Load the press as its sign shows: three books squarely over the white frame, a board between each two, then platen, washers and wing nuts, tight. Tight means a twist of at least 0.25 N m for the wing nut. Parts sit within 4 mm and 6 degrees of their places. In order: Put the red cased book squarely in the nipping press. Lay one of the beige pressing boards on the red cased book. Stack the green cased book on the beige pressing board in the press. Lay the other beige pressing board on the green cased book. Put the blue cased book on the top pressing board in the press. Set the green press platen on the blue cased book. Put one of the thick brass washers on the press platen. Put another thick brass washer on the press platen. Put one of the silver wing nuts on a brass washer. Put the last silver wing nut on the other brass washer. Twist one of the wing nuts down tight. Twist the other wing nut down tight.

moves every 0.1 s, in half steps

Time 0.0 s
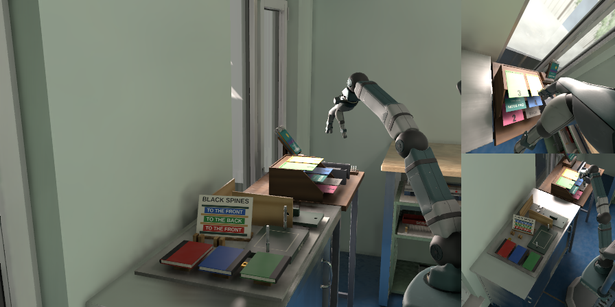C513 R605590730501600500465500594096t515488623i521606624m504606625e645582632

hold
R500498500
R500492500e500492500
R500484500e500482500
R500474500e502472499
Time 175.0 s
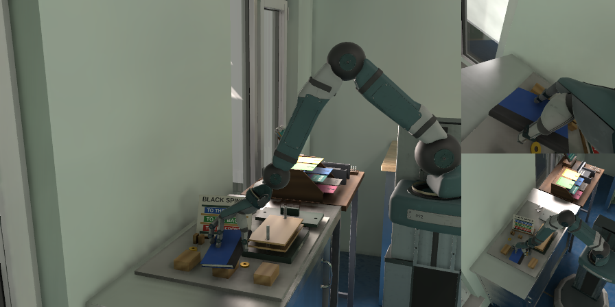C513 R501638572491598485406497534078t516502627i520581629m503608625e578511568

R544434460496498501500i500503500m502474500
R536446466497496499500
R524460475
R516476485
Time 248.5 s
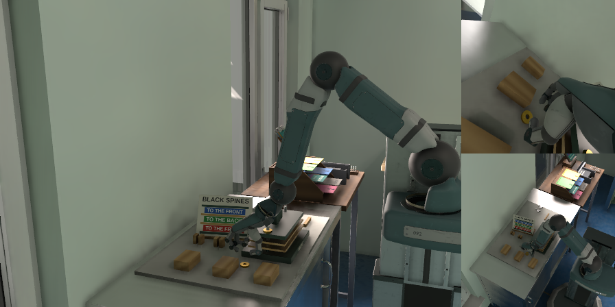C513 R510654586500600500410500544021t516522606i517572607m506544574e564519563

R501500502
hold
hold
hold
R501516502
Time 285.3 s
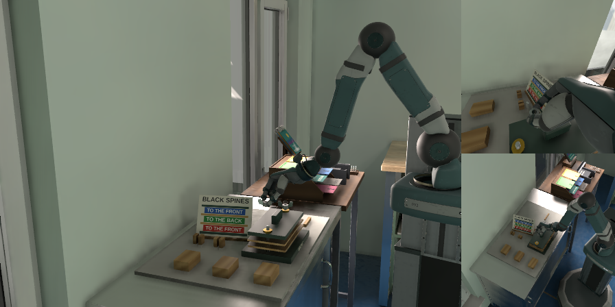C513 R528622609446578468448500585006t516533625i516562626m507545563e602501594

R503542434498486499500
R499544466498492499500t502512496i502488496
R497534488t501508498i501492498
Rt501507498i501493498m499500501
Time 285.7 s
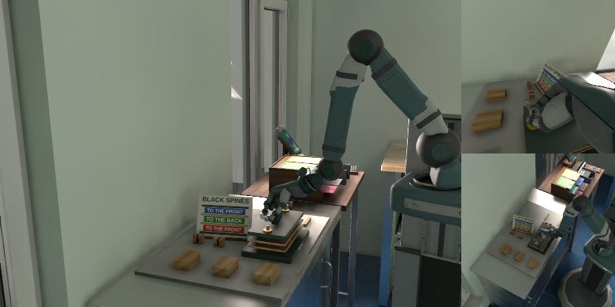C513 R529630601449578464442500582006t517532625i516562626m507545563e594506593

R501504498
Rm500499502
hold
hold
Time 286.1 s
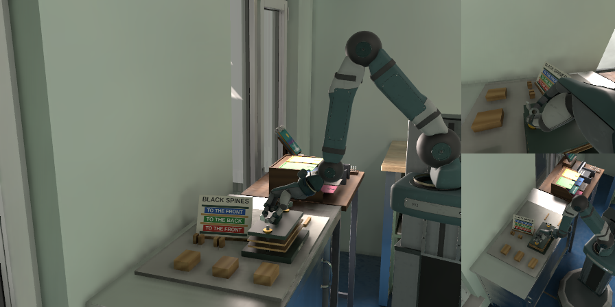C513 R529631601449578464442500582006t517532625i516562626m507544564e593506593

R482490496502496504500
R469480491504494508500
R463476489505492509500
R467480490507494508500
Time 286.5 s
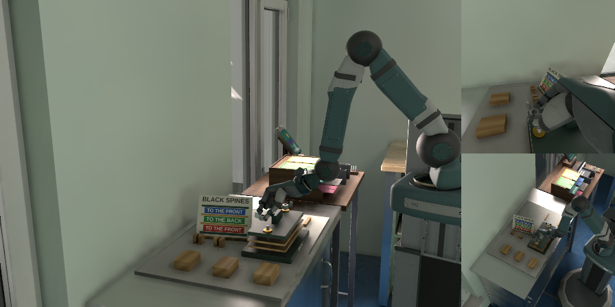C513 R524628599447577464440496580006t517532625i516562626m507544564e593506592

R479488494503496505500
hold
hold
hold
hold
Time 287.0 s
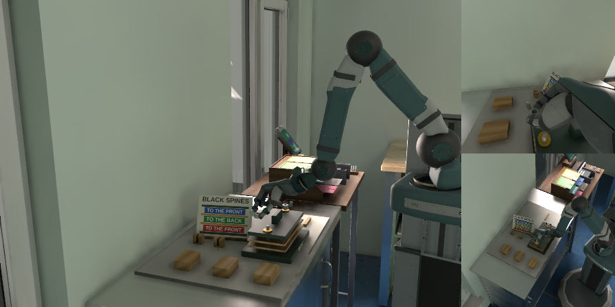C513 R521626598446576464438493578006t517532625i516562626m507544564e593506591

B496500503
B484500511
R502498501 B469499521
B462499524
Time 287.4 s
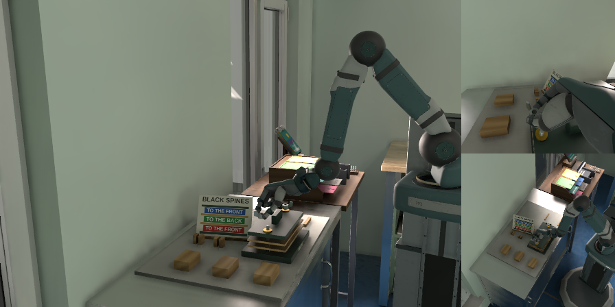C513 R526626599448576462435493576006t517532625i516562626m507544564e597506594

R505496504 B467500519
B482500508
hold
hold
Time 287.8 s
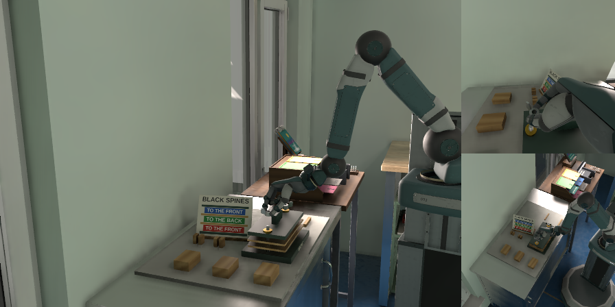C513 R529626602448576460433493574006t517532625i516562626m507544564e602506600

hold
R502500504
hold
hold
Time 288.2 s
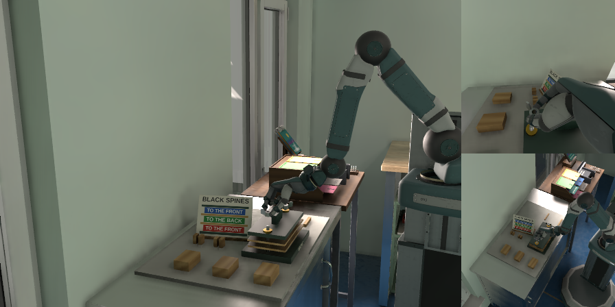C513 R529626602448576460433493574006t517532625i516562626m507544564e601506599

hold
hold
hold
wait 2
E508500
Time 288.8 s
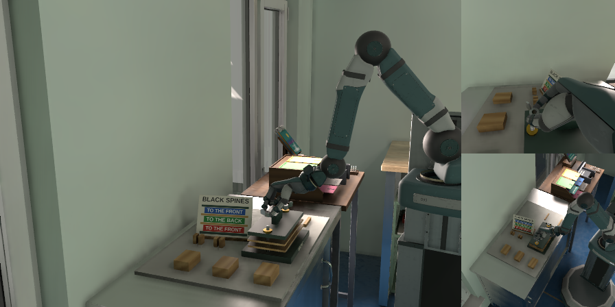C513 R529626601448576460433493574006t517532625i516562626m507544564e601506599

E532500
E565500
E597500
E616500
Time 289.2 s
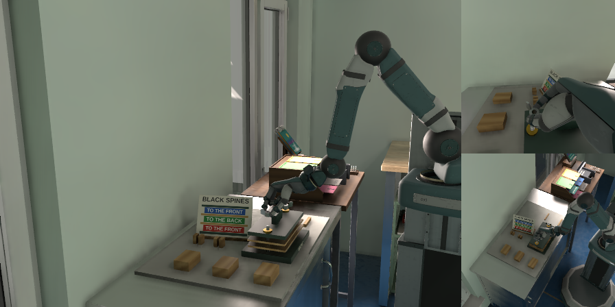C513 R529626602448576460433493574006t517532625i516562626m507544564e601506599

E616500
E596500
E562500
hold
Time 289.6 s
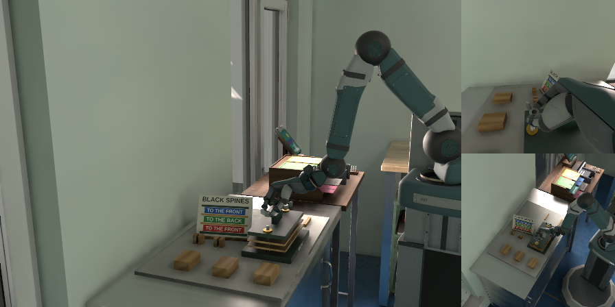C513 R529626602448576460433493574006t517532625i516562626m507544564e601506599

hold
hold
hold
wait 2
R500512498498500500500
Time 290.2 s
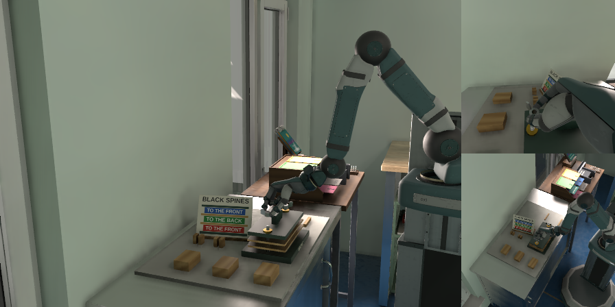C513 R529626602448576460433493574006t517532625i516562626m507544564e601506599

R499526496496502503500
R499532494494502503500
R501530494494502503500
R501518496
